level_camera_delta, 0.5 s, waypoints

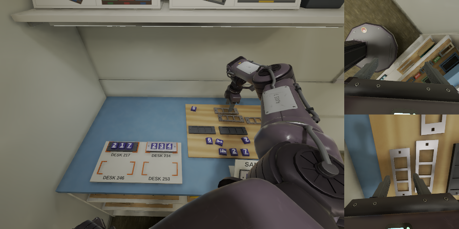R 355 584 633, 6 100 5, -3 5 -100, 55. L -208 611 3, -12 99 0, -62 -7 78, 110. Base. Head -34 46. Camera 641, 0 72 69, 100 0 0

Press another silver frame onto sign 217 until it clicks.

R504500501500500500503 L500500500 B500500500
